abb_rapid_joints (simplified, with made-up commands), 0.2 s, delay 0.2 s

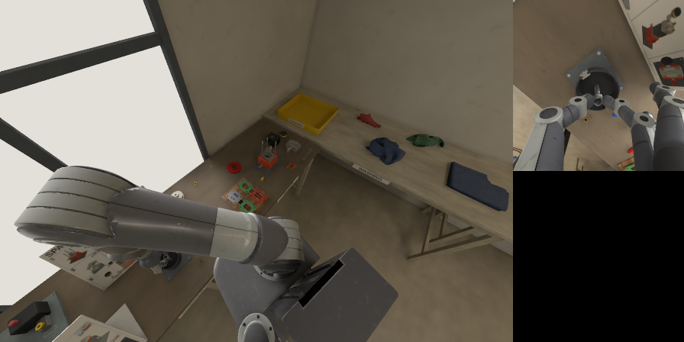R joints -56 46 -6 114 -3 23 67, 376 362 919, 5 -3 -100, 91 -40 6, 13, tips 0 -20 175, 30 96 176, 0 16 177, -30 95 176. Torso joints 924. Base. Camera 0 114 1785, 48 -35 -80, -59 -81 0
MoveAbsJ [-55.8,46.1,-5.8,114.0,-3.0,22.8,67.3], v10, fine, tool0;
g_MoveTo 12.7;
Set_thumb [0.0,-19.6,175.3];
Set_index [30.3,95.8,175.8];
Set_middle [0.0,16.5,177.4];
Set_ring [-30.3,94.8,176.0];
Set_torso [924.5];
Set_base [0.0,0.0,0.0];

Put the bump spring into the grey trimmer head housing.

MoveAbsJ [-55.6,46.8,-5.5,113.9,-2.6,21.8,67.3], v20, fine, tool0;
g_MoveTo 0.1;
Set_thumb [0.0,-12.3,172.5];
Set_index [30.3,95.5,175.9];
Set_middle [0.0,3.9,172.5];
Set_ring [-30.3,94.6,176.1];
